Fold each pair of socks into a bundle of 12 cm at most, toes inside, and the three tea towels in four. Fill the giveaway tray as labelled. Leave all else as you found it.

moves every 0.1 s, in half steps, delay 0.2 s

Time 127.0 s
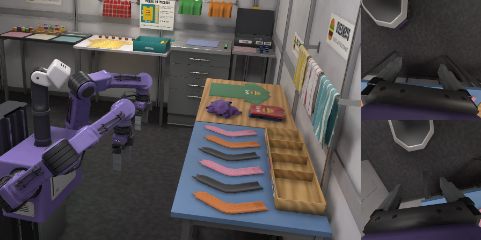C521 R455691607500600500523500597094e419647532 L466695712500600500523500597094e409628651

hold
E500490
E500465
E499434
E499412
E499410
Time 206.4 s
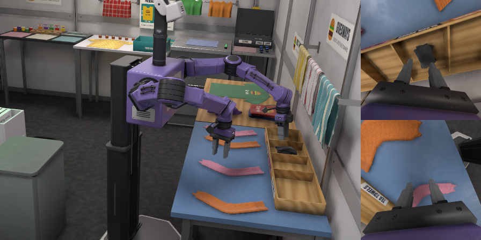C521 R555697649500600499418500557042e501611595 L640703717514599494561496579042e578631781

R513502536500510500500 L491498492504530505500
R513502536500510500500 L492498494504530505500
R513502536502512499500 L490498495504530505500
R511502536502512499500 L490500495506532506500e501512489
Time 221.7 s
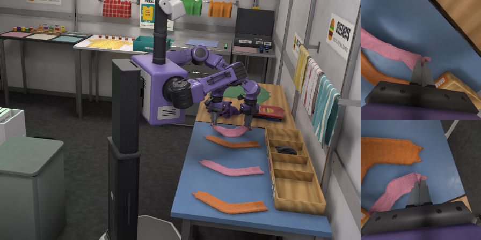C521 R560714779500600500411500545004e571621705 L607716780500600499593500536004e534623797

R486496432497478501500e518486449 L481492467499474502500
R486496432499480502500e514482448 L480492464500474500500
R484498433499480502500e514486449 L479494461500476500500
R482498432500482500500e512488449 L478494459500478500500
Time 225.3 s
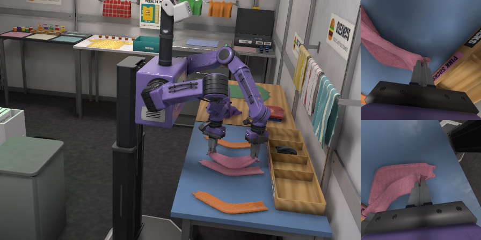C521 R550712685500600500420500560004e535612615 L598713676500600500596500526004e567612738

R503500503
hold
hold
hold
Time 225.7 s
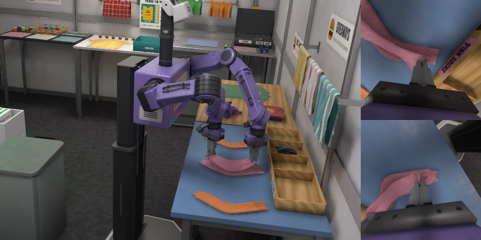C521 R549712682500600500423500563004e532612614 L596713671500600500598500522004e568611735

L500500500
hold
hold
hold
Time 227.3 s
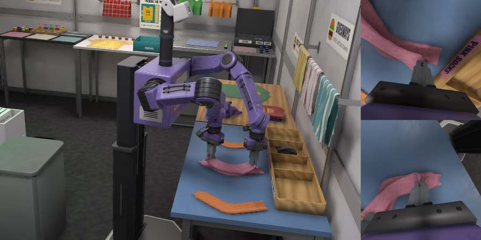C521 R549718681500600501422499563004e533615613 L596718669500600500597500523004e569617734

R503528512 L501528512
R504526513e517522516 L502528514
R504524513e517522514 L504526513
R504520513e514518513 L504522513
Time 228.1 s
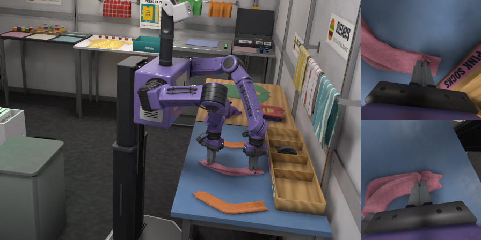C521 R550726685500600501422499563004e539620618 L597726673500600500597500523004e571620735

hold
hold
hold
hold
R497502503500500500507 L504502501500500500506
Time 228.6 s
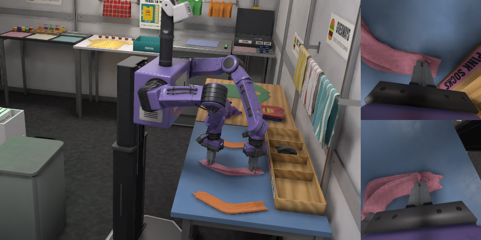C521 R550726685500600501422500562004e539621618 L597726674500600500597500523004e571620735

R495504504500500500515 L507504502500500500513
R492504507 L509504502
R492502507500500500508 L509502504500500500507
R492500507 L509500504
R492500507500500500507 L509500504500500500507
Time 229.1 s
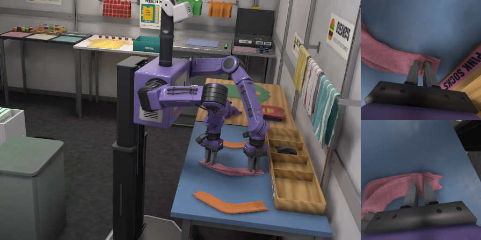C521 R549727686500600501422500562027e540621619 L598727674500600500597500523024e571621735

R492500507 L511500501
R492502507500500500508 L511502501500500500507
R492502509 L511502501
R492500507 L509502502
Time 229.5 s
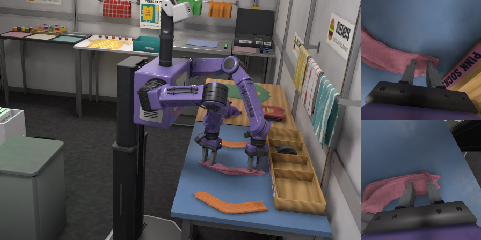C521 R547727687500600500422500562042e540621620 L600727674500600500597500523038e572622736

R493500506
L502500501
hold
hold
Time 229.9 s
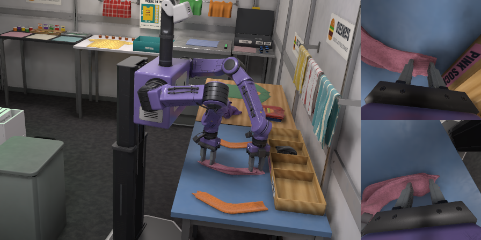C521 R546727688500600500422500562042e541621621 L601727674500600500597500523038e572622736

hold
L501486502
L499468504
L497444511
L495428520500502500500
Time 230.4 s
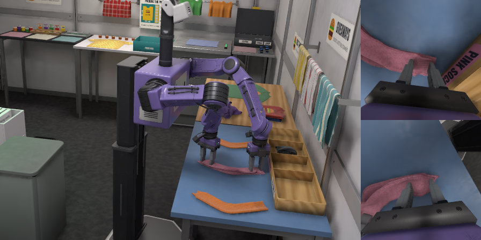C521 R546727688500600500422500562042e541621621 L601725675500600500597500523038e572620736

L496426535
L496432549501504502500
L498442563
L498448571502502501500e501444566
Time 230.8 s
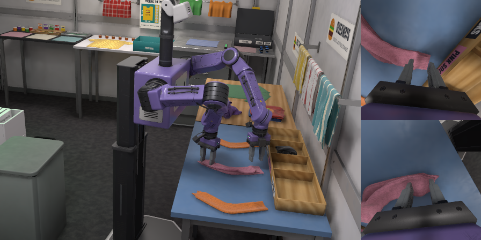C521 R546727688500600500422500562042e541621621 L601714679501600499598500522038e571612740

L498456578502502499500
L499464582
L497472584501504502500
L498478586501504502500
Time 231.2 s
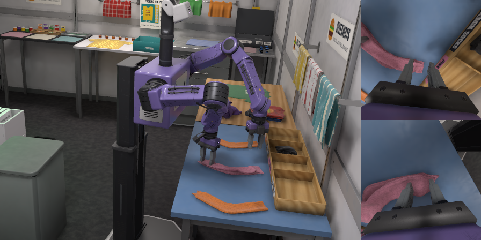C521 R546727688500600500422500562042e541621621 L600705691501600500598499521038e571602751

L496482587501506502500
L497484588502506501500
L497486588502506501500
L499488588502506499500e489484576
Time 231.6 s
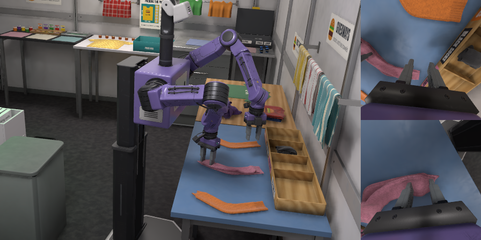C521 R546727688500600500422500562042e541621621 L600701707500600500598500518038e569594764

L499492588500506500500e489488578
L499494588500506500500
L499496582501506502500
L498496571
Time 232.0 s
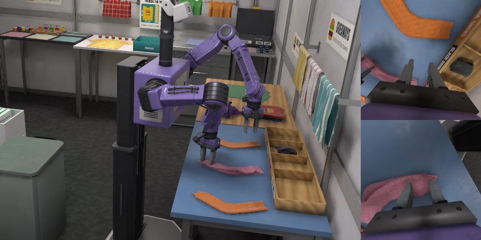C521 R546727688500600500422500562042e541621621 L599699722500600500599500514038e567591777

L498498557502504501500
L497500540
L498500521
hold
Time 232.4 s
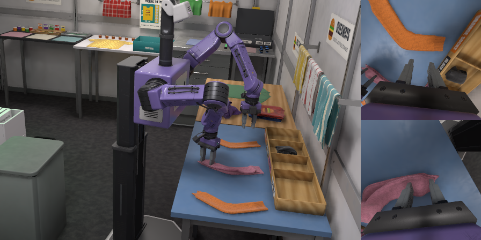C521 R546727688500600500422500562042e541621621 L599698735500600500599500511038e564589788

L501500502
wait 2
R500502500
hold
R500504500
hold
R500504500
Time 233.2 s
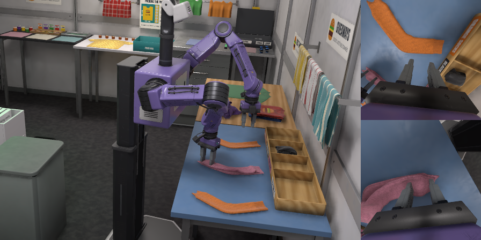C521 R546727688500600500422500562042e541621621 L598698736500600500599500511038e563589790

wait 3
R501504498500500500493
R503504497
R505504494500500500494
R505504494
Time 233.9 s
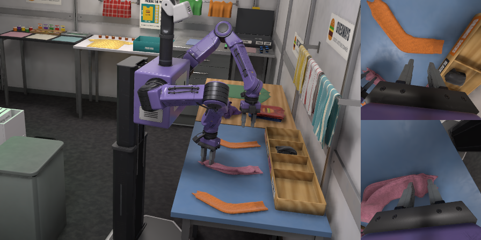C521 R546727688500600500422500562035e541621621 L598698736500600500599500511038e563589790

R507504494500500500494
R507504494
R507504494501500502495
R507506494
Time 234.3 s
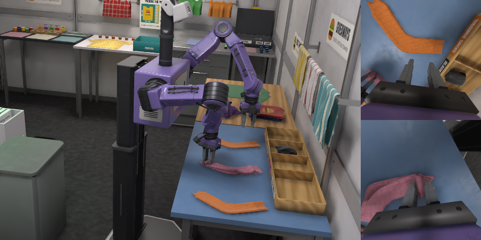C521 R547727687501600500422500562023e541621621 L598698736500600500599500511038e563589790

R507504494500500500494
R508504493
R508504491500500500494
R510506491500500500494
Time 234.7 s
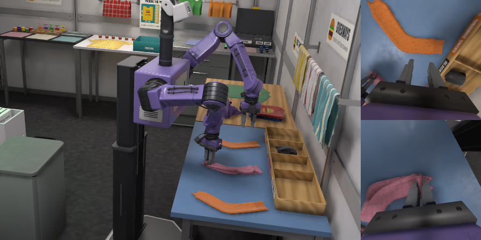C521 R548727686500600500422500562012e540621620 L598698737500600500599500511038e563589790

R510506491
R507504494
hold
hold
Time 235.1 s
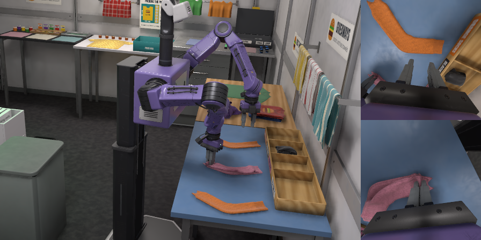C521 R550727685500600501422500562006e540621619 L598698737500600500599500511038e563589790

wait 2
R503496497
R505488494
R510478491499498502500
R514470490501494502500
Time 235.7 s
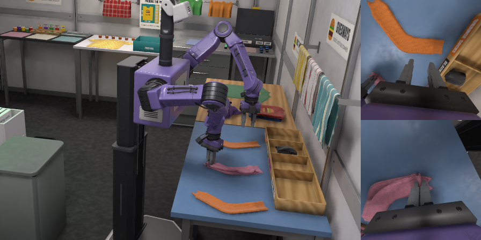C521 R550727685500600500422500562006e540620619 L598698737500600500599500511038e563589790

R517466487501492504500
R518468484504490507500
R524470481505490509500
R525476480507490508500
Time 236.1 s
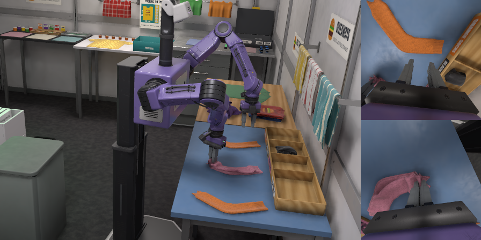C521 R553721683498600501419498559006e536617616 L598698736500600500599500511038e563589790

R527480478507488510500e481514470
R529484477508484512500e486522473
R531486478508482514500
R531488478508482512500
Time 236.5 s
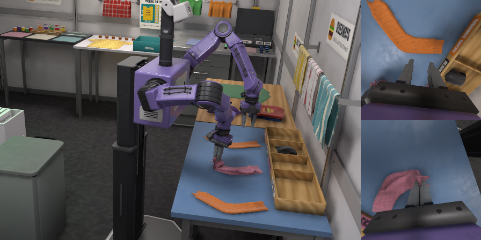C521 R557717679491599505416490553006e533619611 L598698736500600500599500511038e563589790

R532492482508484514500 L500500500
R535496484508484514490
R535500486507482517500
R535504486506482515500
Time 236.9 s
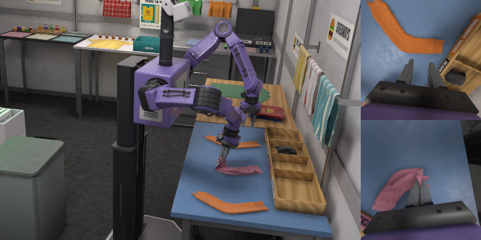C521 R563715676483598508412481544006e532621609 L598698736500600501599500511038e564589790

R534508488507482517500
R534512488507484517500
R535514490507484517500
R535516490507484517500e524538524
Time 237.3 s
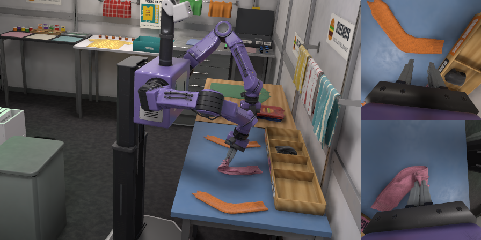C521 R570716673470595510411469532005e536626612 L598698736500600501599500511038e563589790

R533520490504486515500e525540528
R529524492504488515500
R523524493503490512500
R519524494503492510500
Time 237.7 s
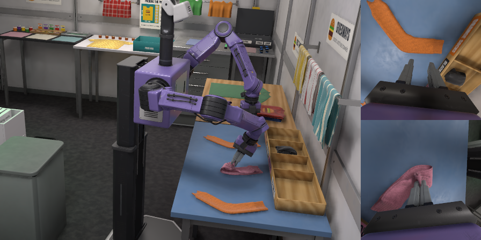C521 R575719672461592510412460524005e539631615 L598698736500600501599500511038e563589790

R513520496502494508500
R510514497502496506500
R506508498
hold
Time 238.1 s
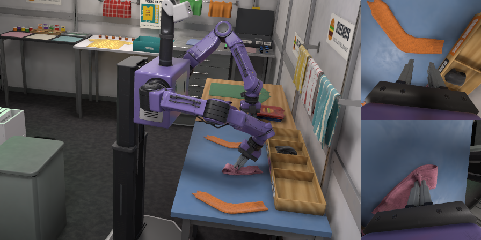C521 R579723671454589510414453519005e543637621 L598698736500600501599500511038e563589790

hold
hold
R498496501500498500511
R499492502501498502517
R501490502
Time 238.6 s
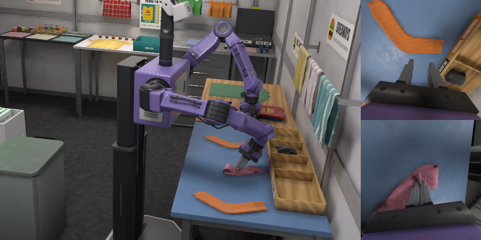C521 R579724671454588510414453518016e543638621 L598698736500600500599500511038e563589790

R504488501
R508486498
R512484497499500498508
R513480496498498494500
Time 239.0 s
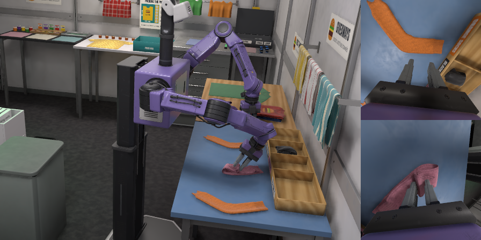C521 R579722671453588509414453518022e543637622 L598698736500600500599500511038e563589790

R514476498499496490500
R518470499497492484500
R523466502496488478510
R528472502497484476500
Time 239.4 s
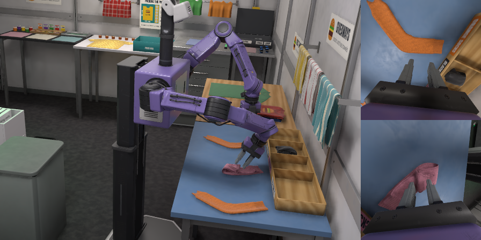C521 R582718670458590508411457516030e543634621 L599698736500600500599500511038e563589790

R530482504497480476500e497488497
R533490505498480478500
R536494508500478477500
R536496510500478477500
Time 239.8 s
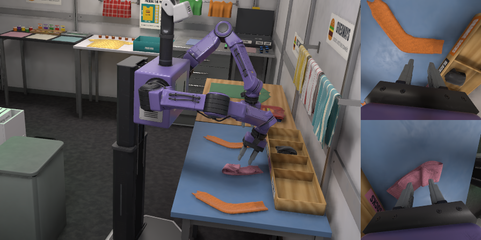C521 R587714671471596502404471506040e542630620 L598698736500600501599500511038e563589790

R536498510500478477500
R536502510500476479500
R536506508501476481500
R534512509501478483500
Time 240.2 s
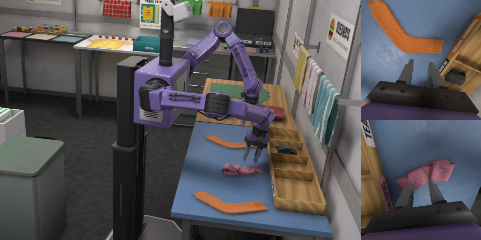C521 R594713673484599499401484493040e543630622 L598698736500600500599500511038e563589790

R529514508502480485500
R523512508502484487500
R516510506502488491500e499514498
hold
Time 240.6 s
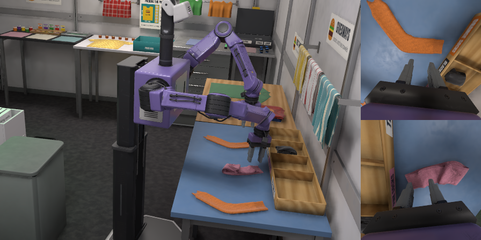C521 R600715674494600499402494480040e544632623 L599698736500600500599500511038e563589790

hold
R502500499
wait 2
R501508502
R501516504500498500500
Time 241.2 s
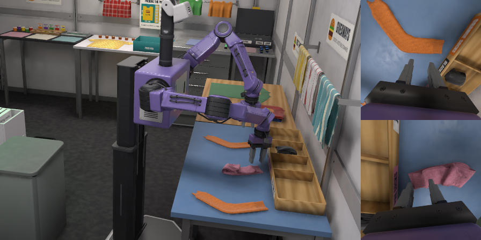C521 R601716675496600499403496477040e544633623 L598698736500600501599500511038e563589790

R504530505
R504538505
R504540505500498500500
R504534505
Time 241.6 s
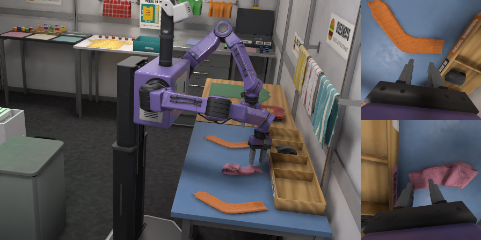C521 R601720675496600499403496476040e545636624 L598698736500600501599500511038e563589790

R502528506
R503520503
hold
R501504502
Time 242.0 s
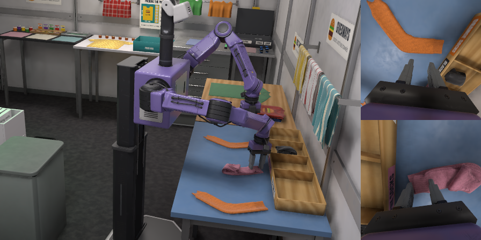C521 R602726676495600499403495475040e546639626 L598698736500600501599500511038e563589790

hold
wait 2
R500502500
R500504500
hold
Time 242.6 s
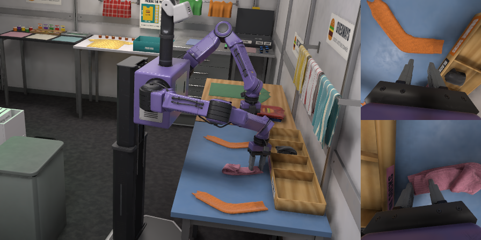C521 R602727676496600499403496475040e546639626 L598698736500600501599500511038e563589790

R500504500
hold
R500504500
hold
R500506500
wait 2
R498504501500500500494
R498504499
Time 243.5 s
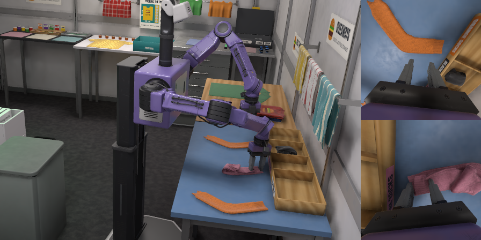C521 R602727676496600499403496476040e546639627 L598698736500600500599500511038e563589790

R495506497500500500494
R493506498
R491504498500500500492
R491504496
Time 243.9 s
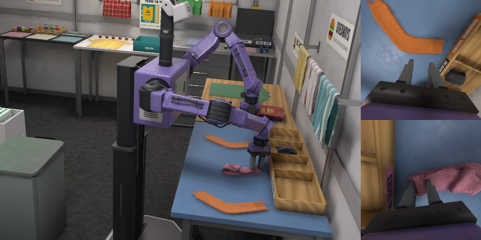C521 R602727676496600499403496476029e546639626 L598698736500600500599500511038e563589790

R491506496500500500497
R491506496
R491506496500500500492
R491504496
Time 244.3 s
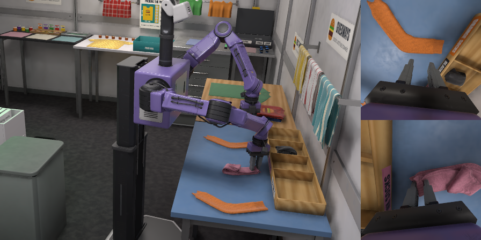C521 R600727676496600499403496475019e545639625 L598698736500600500599500511038e563589790

R493506496501500502489
R491504496
R488504495
R488504495
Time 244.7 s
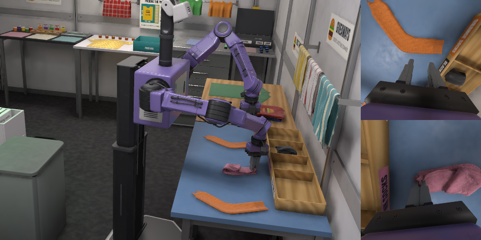C521 R599727676496600499403496475005e545638624 L598698736500600500599500511038e563589790

hold
R496506499
hold
hold
